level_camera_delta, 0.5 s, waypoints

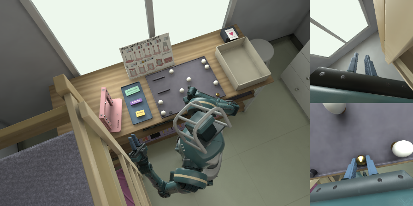R 177 1776 784, 0 100 -1, 94 0 34, 28. L -195 1233 354, -30 -69 66, -42 -53 -74, 20. Base. Camera 1800, -5 91 41, 100 6 0

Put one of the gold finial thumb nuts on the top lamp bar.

R506453508500500500472 B500500500
